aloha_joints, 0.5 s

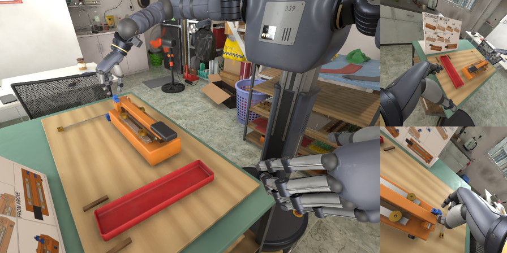R joints 83 74 -92 108 60 -53 45, 548 -368 154, 0 0 -100, 100 -1 0, 12, tips 16 27 124, 15 66 126, 7 43 74, -10 41 66, -21 39 59. L joints 34 50 -7 87 101 -89 20, 517 297 256, -36 -74 -57, -93 31 18, 96, tips 15 12 123, 21 -106 124, 4 -106 125, -13 -107 122, -28 -104 102. Torso joints 729. Base. Camera 766 371 441, -51 -67 -54, -78 63 -3
[0.598, 0.873, -0.115, 1.512, 1.770, -1.558, 0.354, 1.00, 0.015, 0.012, 0.123, 0.021, -0.106, 0.124, 0.004, -0.106, 0.125, -0.013, -0.107, 0.122, -0.028, -0.104, 0.102, 1.447, 1.292, -1.613, 1.881, 1.042, -0.928, 0.785, 0.13, 0.016, 0.027, 0.124, 0.015, 0.066, 0.126, 0.007, 0.043, 0.074, -0.010, 0.041, 0.066, -0.021, 0.039, 0.059, 0.729, 0.000, 0.000, 0.000]

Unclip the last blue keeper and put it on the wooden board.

[0.598, 0.873, -0.115, 1.511, 1.770, -1.558, 0.354, 1.00, 0.015, 0.012, 0.123, 0.021, -0.106, 0.124, 0.004, -0.106, 0.125, -0.013, -0.107, 0.122, -0.028, -0.104, 0.102, 1.407, 1.281, -1.624, 1.867, 1.002, -0.889, 0.810, 0.13, 0.016, 0.027, 0.124, 0.015, 0.066, 0.126, 0.007, 0.043, 0.073, -0.010, 0.041, 0.066, -0.021, 0.039, 0.059, 0.729, 0.000, 0.000, 0.000]
